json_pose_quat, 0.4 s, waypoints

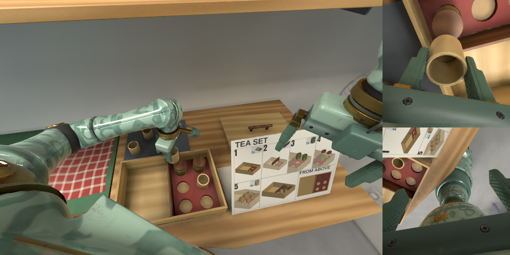R 343 -115 389, 0 1 -100, -21 -98 -1, 110. L 368 231 148, 0 1 -100, -100 -10 0, 47. Base. Head 25 48. Camera 116 33 641, 61 28 -74, 42 -91 0
{"right": {"position": [0.343, -0.115, 0.389], "rotation": [0.005, -0.994, 0.108, 0.002], "gripper": 0.110}, "left": {"position": [0.368, 0.231, 0.148], "rotation": [0.002, -0.742, 0.671, 0.003], "gripper": 0.047}, "base": [0.000, 0.000, 0.000], "head": [0.435, 0.837]}

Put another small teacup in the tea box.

{"right": {"position": [0.343, -0.116, 0.389]}, "left": {"position": [0.326, 0.176, 0.137], "rotation": [0.003, -0.674, 0.739, 0.003], "gripper": 0.043}}
